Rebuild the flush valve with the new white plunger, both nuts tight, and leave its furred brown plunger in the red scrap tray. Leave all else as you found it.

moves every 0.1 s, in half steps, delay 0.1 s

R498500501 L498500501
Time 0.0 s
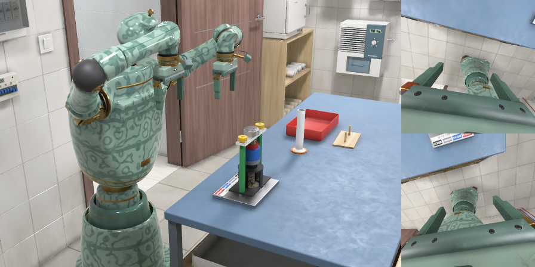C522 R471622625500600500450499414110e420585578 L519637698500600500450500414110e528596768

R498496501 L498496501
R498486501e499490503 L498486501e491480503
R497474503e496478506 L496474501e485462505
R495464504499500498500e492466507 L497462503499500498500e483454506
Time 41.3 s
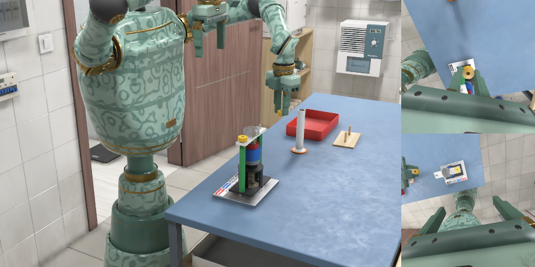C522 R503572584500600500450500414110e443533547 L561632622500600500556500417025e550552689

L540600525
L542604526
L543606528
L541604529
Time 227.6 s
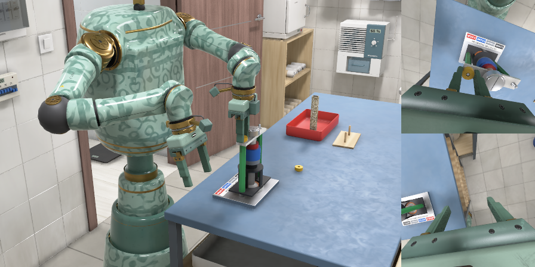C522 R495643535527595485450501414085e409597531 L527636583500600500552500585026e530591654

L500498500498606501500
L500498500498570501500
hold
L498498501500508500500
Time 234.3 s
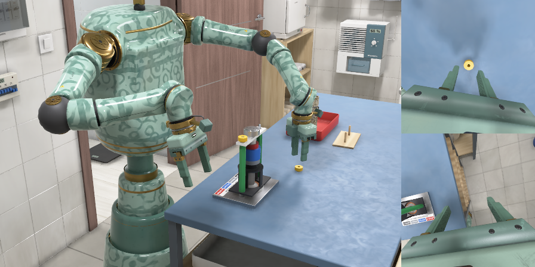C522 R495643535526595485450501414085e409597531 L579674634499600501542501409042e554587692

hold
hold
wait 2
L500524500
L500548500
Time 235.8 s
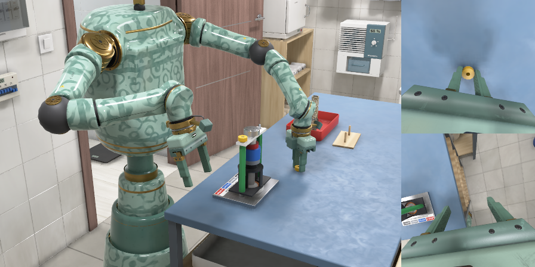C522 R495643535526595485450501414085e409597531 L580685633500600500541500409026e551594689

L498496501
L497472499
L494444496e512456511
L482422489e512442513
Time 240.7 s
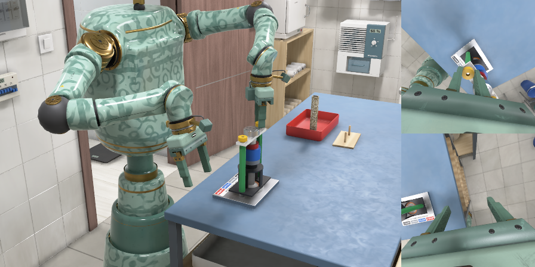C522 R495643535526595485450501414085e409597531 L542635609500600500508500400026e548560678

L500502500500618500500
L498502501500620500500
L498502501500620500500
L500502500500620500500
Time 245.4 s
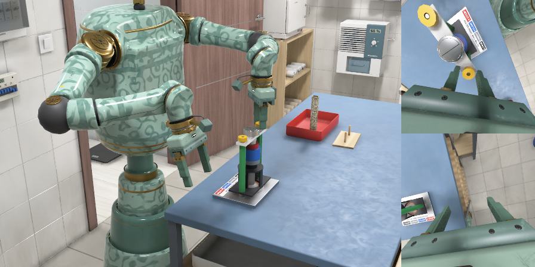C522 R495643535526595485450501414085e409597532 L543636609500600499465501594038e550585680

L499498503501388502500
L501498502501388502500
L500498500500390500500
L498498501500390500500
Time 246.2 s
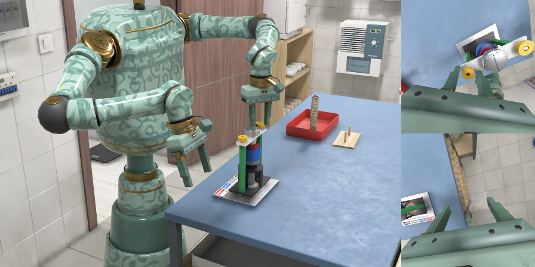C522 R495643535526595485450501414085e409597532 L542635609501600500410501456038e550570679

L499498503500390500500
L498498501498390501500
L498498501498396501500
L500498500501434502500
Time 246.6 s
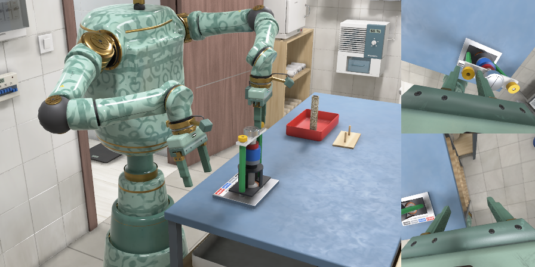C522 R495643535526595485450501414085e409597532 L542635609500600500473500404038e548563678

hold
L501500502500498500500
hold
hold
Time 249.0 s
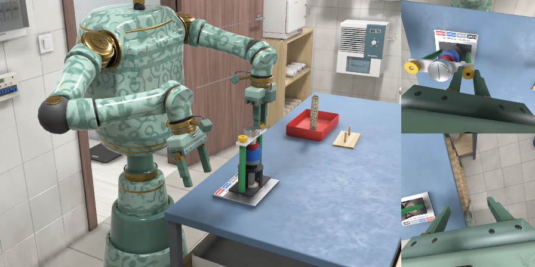C522 R495643534526595485450501414085e409597532 L542635609500600500569500573025e548593680

L501498502498618501500
L501498502498618501500
L501498502498618501500
L501498502498610501500
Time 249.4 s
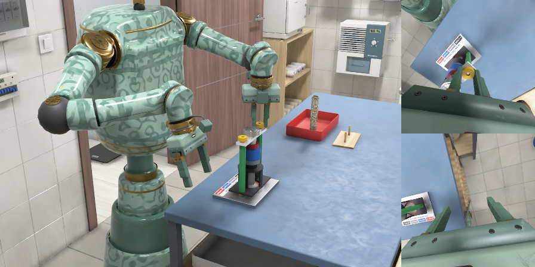C522 R495643534526595485450501414085e409597531 L543635609500600500600500493025e545600678

L501498502498570501500
hold
L501498502500504500500
hold
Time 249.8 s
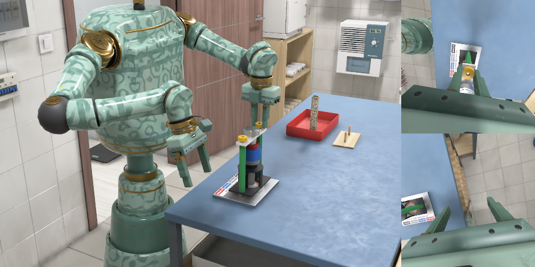C522 R495643535527595485450501414085e409597531 L543635609500600500582500443025e543604677

L501500502
hold
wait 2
L501498502500450500513
L501498502500400500500
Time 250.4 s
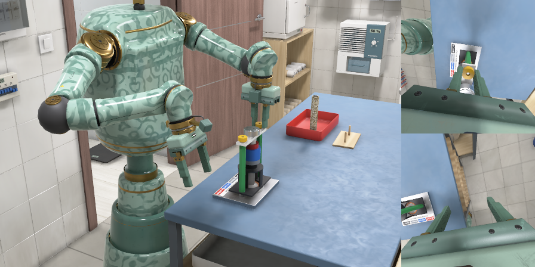C522 R495643535527595485450501414085e409597532 L543635609500600500582499442025e543604677

L501498502501380502500
L498498501501380502500e513472508
L498500501500382500500
L498500501500382500500
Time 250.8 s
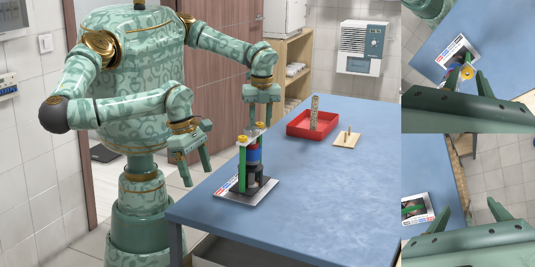C522 R495643535526595485450501414085e409597532 L543635609500600500598500519038e546597679

L500498500500382500500
L498498501501382502500
L498500501499382503500
L500500500500380500500e506474504
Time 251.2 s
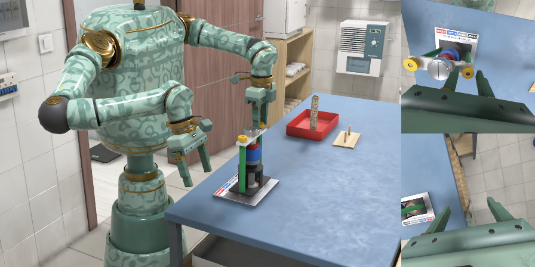C522 R495643535526595485450501414085e409597531 L543635609500600499547500588038e549590680

L500498500500380500500
L498498501500382500500
L498498501500382500500
L500498500501382502500
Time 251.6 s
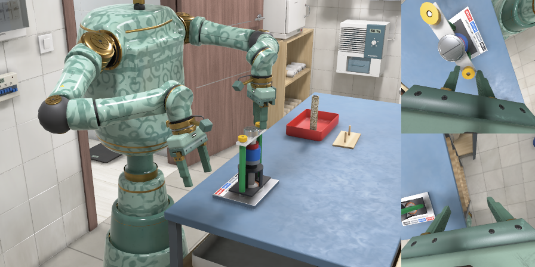C522 R495643535526595485450501414085e409597532 L543636609501600499460501592038e550583681

L500498500501382502500
L499500503500384500500
L498498501500382500500
L498498501501382502500
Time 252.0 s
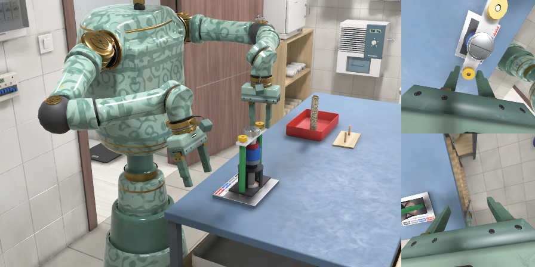C522 R495643535526595485450501414085e409597532 L543636609501600500404501528038e550576680

L500498500500382500500
L501498502500382500500
L501498502500382500500
L498500501500382500500
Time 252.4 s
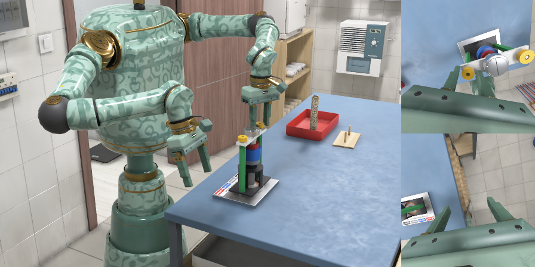C522 R495643535526595485450501414085e409597532 L542636609501600500418501443038e549568679

L498500501500382500500
L498498501498390501500
L500498500498430501500
hold
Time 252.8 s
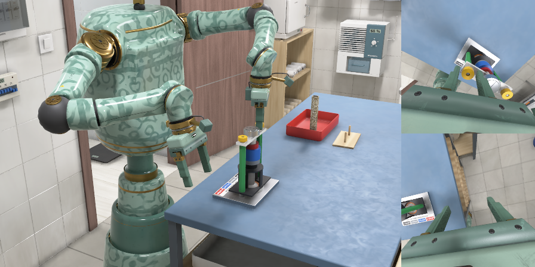C522 R495643535526595485450501414085e409597532 L542636609500600500491500400038e548561677

hold
hold
L501498502500550500462
L501498502500598500500
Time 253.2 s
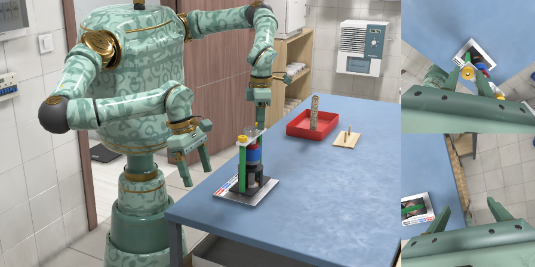C522 R495643535526595485450501414085e409597532 L542636609500600500502500400038e547560677

L499500503500618500500
L498500501500620500500
L498500501500618500500
L498500501500618500500
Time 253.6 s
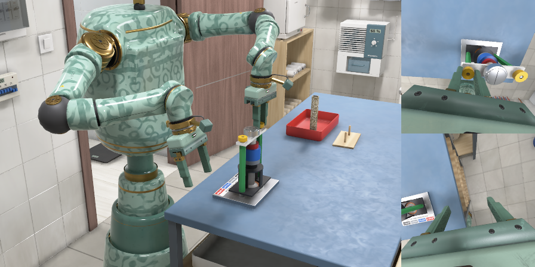C522 R495643535526595485450501414085e409597531 L542635609500600500429500429027e549567679

L501500502500618500500
L501500502500618500500
L501500502499618498500
L501500502499618498500
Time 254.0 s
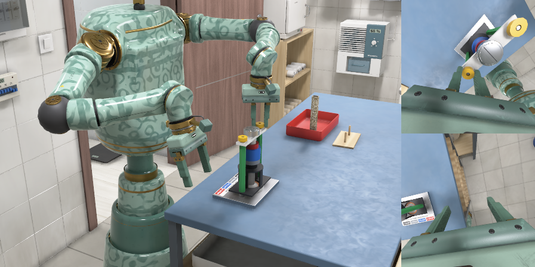C522 R495643535527595485450501414085e409597532 L542635609500600500401500510027e550575680

L501500502500618500500
L501500502499618498500
L501500502497620499500
L502500499498620501500
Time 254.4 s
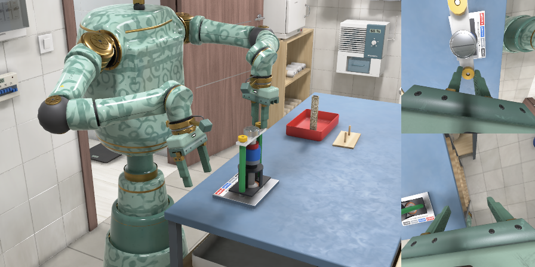C522 R495643535527595485450501414085e409597532 L542635609500600500445500584027e550582680

L502500499499618498500
L502500499497618499500
L502500499497618499500e491540499
L500500500497618499500
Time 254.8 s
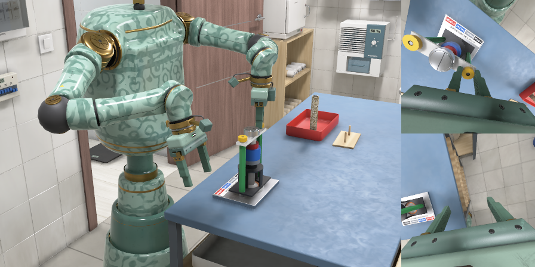C522 R495643535527595485450501414085e409597532 L542635609500600500531500595027e549588680

L500500500497618499500
L500500500498618501500
L500500500498618501500
L500500500498620501500e485538492
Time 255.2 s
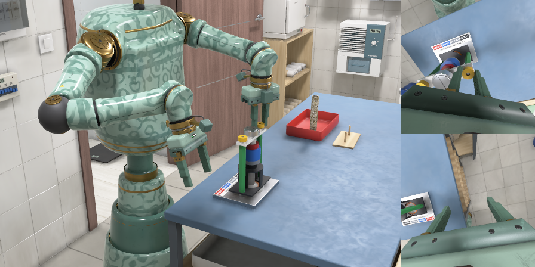C522 R495643535526595485450501414085e409597532 L542635609500600500593500537027e547596679

L500500500498620501500
L499500498498610501500
L497500499498568501500
L497500499498524501500
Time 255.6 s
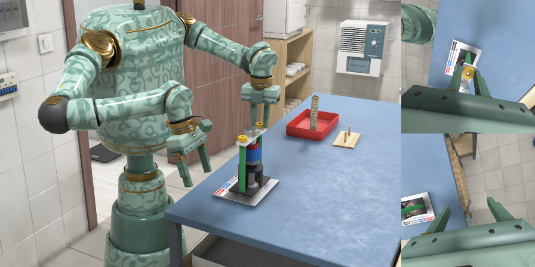C522 R495643535526595485450501414085e409597531 L543636609501600500588500452027e544602677

hold
hold
L498500501500452500511
L498500501500402500500e513480506
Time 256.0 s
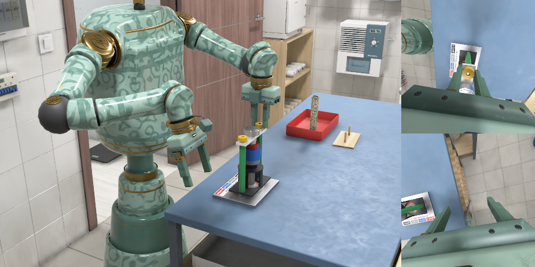C522 R495643535526595485450501414085e409597532 L543636609501600500582500443027e543603677

L500500500498382501500
L500498500498380501500
L500498500500382500500
L500498500501382502500
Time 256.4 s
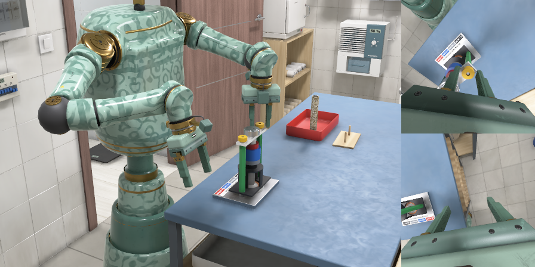C522 R495643535526595485450501414085e409597531 L542636609500600499598500520038e546598679

L500498500501382502500e508472506
L500498500500382500500
L501500502500382500500
L501500502500382500500
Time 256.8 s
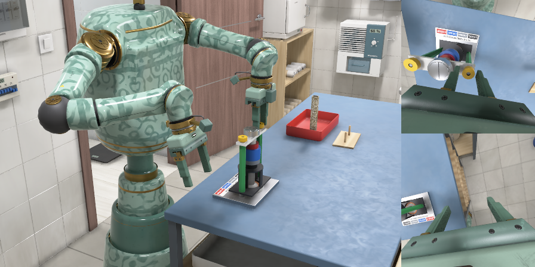C522 R495643535527595485450501414085e409597532 L543636609500600499547500588038e549591680

L498498501500382500500
L498498501500382500500
L500498500500382500500
L501498502501382502500
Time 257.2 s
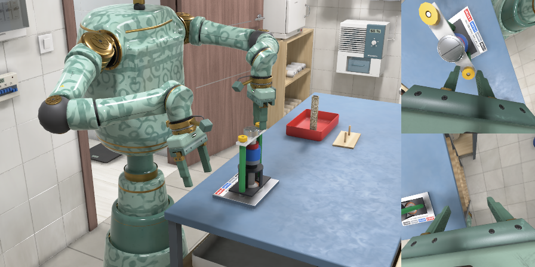C522 R495643535526595485450501414085e409597532 L542636609501600499461501592038e550583680

L498498501501382502500e501474497
L498500501500382500500
L498500501500382500500
L500498500500382500500
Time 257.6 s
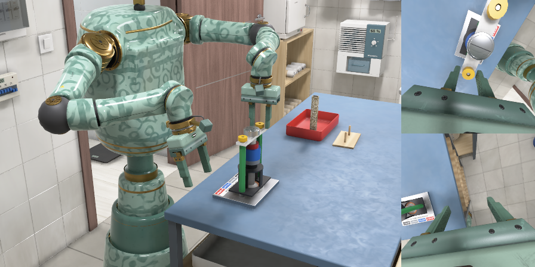C522 R495643535526595485450501414085e409597531 L542636609501600500404501527038e550577680

L501498502500382500500
L499498503500382500500
L498498501498382501500
L500498500498382501500
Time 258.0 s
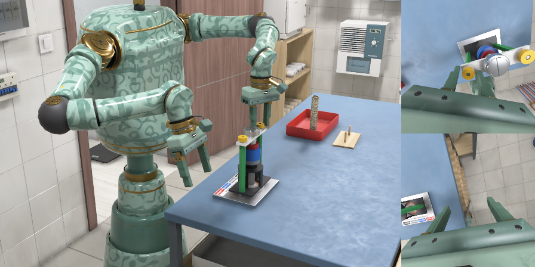C522 R495643535526595485450501414085e409597531 L542636609501600500418501442038e550569679

L501498502501382502500
L499500503501390502500
L498500501500432500500
L500498500500476500500
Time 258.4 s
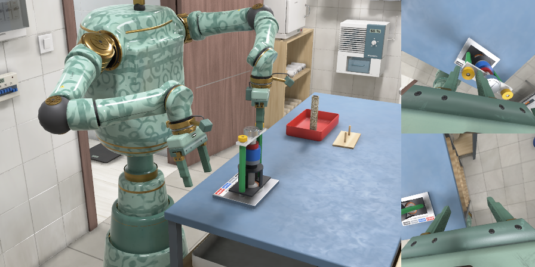C522 R495643535526595485450501414085e409597531 L542636609500600500491500400038e548561678

hold
hold
L498500501500550500462
L498500501500598500500
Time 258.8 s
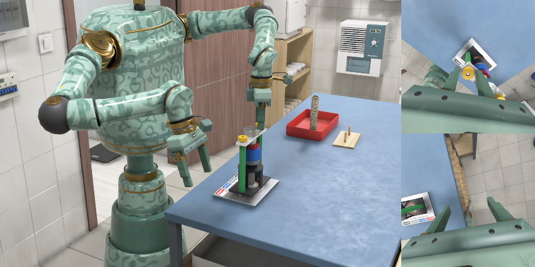C522 R495643535526595485450501414085e409597531 L542636609500600500502500400038e547560677

L501500502500616500500
L500500500498620501500
L500500500498620501500
L500500500499618498500
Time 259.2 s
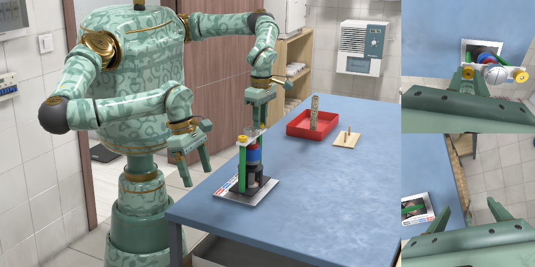C522 R495643535526595485450501414085e409597531 L542636609500600500429500429025e549568679

L501500502499618498500
L501500502500618500500
L501500502500618500500
L501500502500618500500
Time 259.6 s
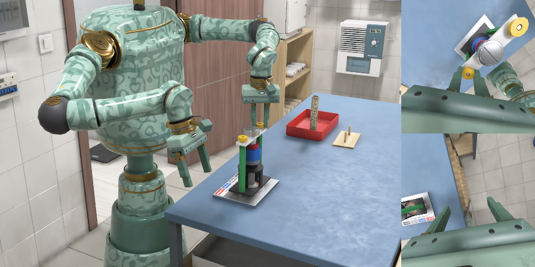C522 R495643534526595485450501414085e409597531 L542636609500600500401500510025e550575680

L501500502500618500500
L501500502499620498500
L500500500499618498500
L500500500498618501500
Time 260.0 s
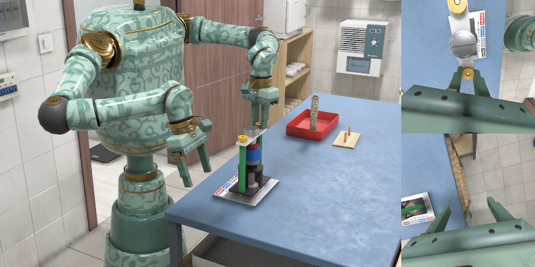C522 R495643535526595485450501414085e409597531 L542636609500600500446501584025e550583680

L500500500498618501500
L500500500499618498500
L500500500497618499500
L500500500498620501500
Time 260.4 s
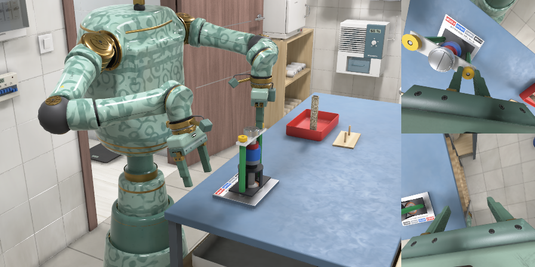C522 R495643535526595485450501414085e409597531 L542636609500600500530500595025e549589680

L500500500500618500500e488536495
L500500500498618501500
L500500500498618501500
L500500500498620501500
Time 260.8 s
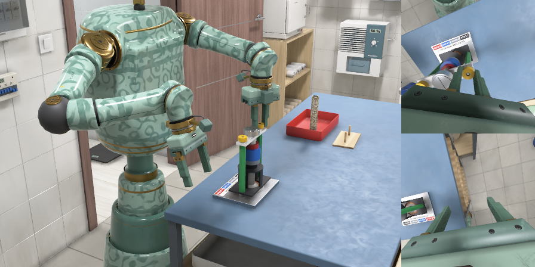C522 R495643535527595485450501414085e409597531 L542636609500600500593500536025e547596679

L500500500500620500500
L500500500500610500500e482532491
L498500501500568500500
L498500501500524500500
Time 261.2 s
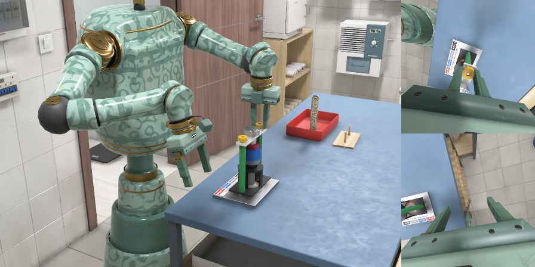C522 R495643535526595485450501414085e409597531 L543636609500600500588500452025e544603677

hold
hold
L498500501498500501500
L498500501498494501513
L498500501500454500500
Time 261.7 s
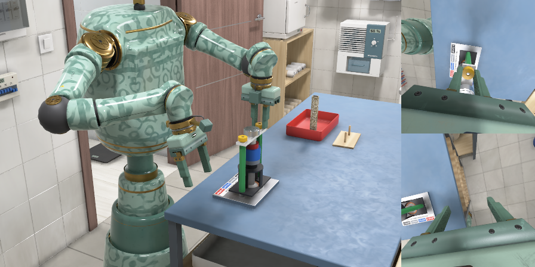C522 R495643535526595485450501414085e409597531 L543636609500600500582500443025e543603677

L498500501500410500500
L500498500498390501500e514474510
L501498502498388501500
L501498502500388500500
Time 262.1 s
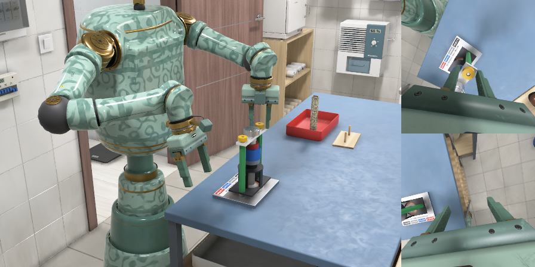C522 R495643535526595485450501414085e409597532 L542636609500600500600500495038e546599678

L500498500500388500500
L500498500500388500500e509476503
L500498500501388502500
L498500501501390502500
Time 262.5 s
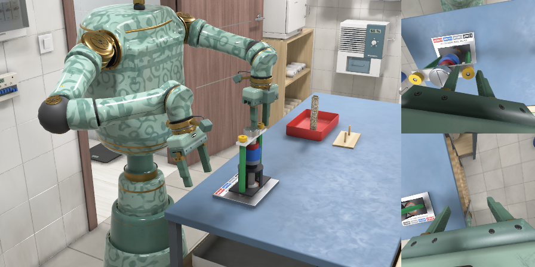C522 R495643535526595485450501414085e409597532 L543636609501600499570500571038e548593680

L500498500500388500500
L501498502500388500500
L499498503500388500500
L498500501500388500500
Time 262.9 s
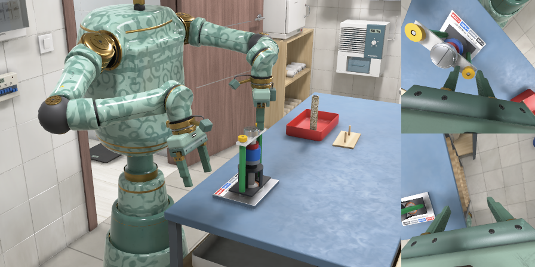C522 R495643535526595485450501414085e409597531 L543636609500600499494501600038e550586680

L500500500500388500500
L500498500500388500500
L498498501500388500500e500476500
L498498501500388500500
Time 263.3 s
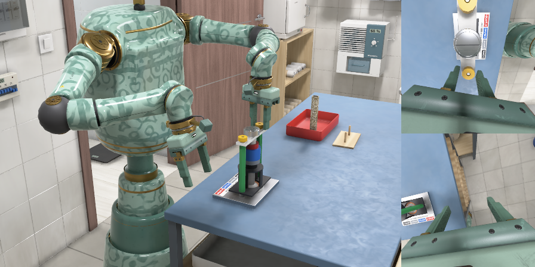C522 R495643535526595485450501414085e409597531 L543636609501600500421501562038e550579680

L499500503499390503500
L501498502499388503500
L500498500500388500500
L500498500500388500500
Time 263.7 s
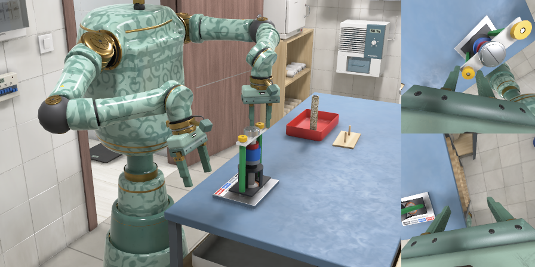C522 R495643535526595485450501414085e409597532 L542636609500600499402500482038e550573680

L498500501501388502500
L499500503501388502500
L501498502500388500500
L500498500500388500500
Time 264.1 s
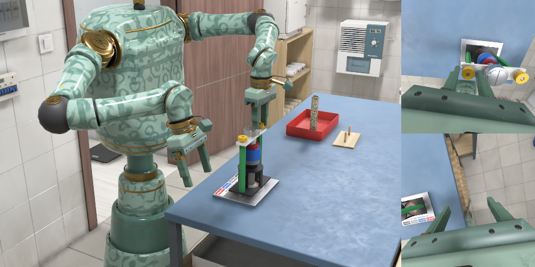C522 R495643535526595485450501414085e409597532 L542636609500600500448500415038e549566679

L498498501500388500500
L498498501500388500500
L498498501500396500500
L500500500500436500500
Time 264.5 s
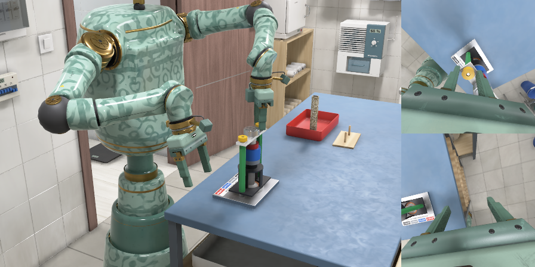C522 R495643535526595485450501414085e409597532 L542636609500600500529500404038e547558677

L500498500500476500500
hold
hold
L501500502500548500462
